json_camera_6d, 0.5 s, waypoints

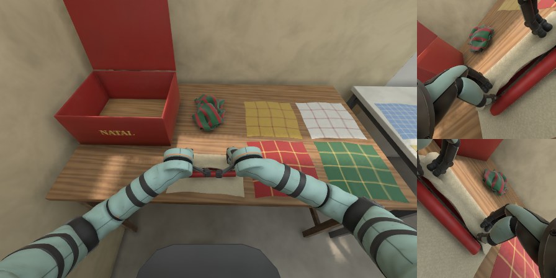R 84 97 641, 1 62 78, -10 -78 62, 13, tips 13 27 105, 18 52 105, 4 52 105. L -70 101 639, 0 63 78, 2 78 -63, 13, tips 13 -26 104, 18 -52 105, 4 -52 105. Base. Head 0 46. Camera 1395, 0 -63 -78
{"right": {"position": [0.084, 0.097, 0.641], "rotation": [-0.995, 0.081, -0.058, -0.100, -0.777, 0.621], "gripper": 0.013, "thumb": [0.013, 0.027, 0.105], "index": [0.018, 0.052, 0.105], "middle": [0.004, 0.052, 0.105]}, "left": {"position": [-0.070, 0.101, 0.639], "rotation": [1.000, -0.017, 0.017, 0.024, 0.776, -0.631], "gripper": 0.013, "thumb": [0.013, -0.026, 0.104], "index": [0.018, -0.052, 0.105], "middle": [0.004, -0.052, 0.105]}, "base": [0.000, 0.000, 0.000], "head": [-0.001, 0.798]}

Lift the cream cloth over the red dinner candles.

{"right": {"position": [0.083, 0.099, 0.643], "rotation": [-0.995, 0.081, -0.058, -0.100, -0.777, 0.622], "gripper": 0.013, "thumb": [0.013, 0.026, 0.105], "index": [0.018, 0.052, 0.105], "middle": [0.004, 0.052, 0.105]}, "left": {"position": [-0.070, 0.103, 0.641], "rotation": [1.000, -0.017, 0.016, 0.024, 0.775, -0.631], "gripper": 0.013, "thumb": [0.013, -0.026, 0.104], "index": [0.018, -0.053, 0.105], "middle": [0.004, -0.052, 0.105]}, "base": [0.000, 0.000, 0.000], "head": [0.000, 0.798]}
